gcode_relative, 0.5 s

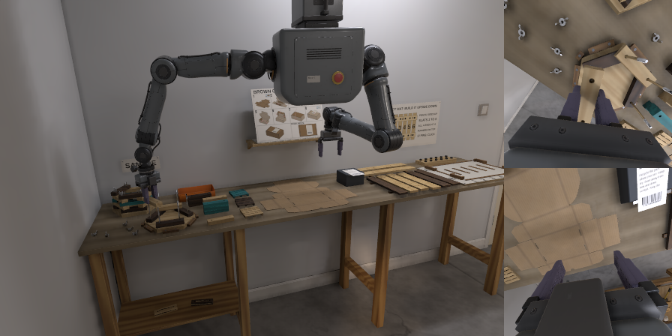R 263 -184 230, 0 0 -100, 0 -100 0, 94. L 96 718 132, 0 0 -100, 60 -80 0, 29. Base. Camera -1219 447 620, 95 -14 -28, -15 -99 -5

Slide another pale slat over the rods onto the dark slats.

T2 G91 G1 X-0.1 Y-0.3 Z-70.8 A0.0 B0.0 C0.0 S20.0
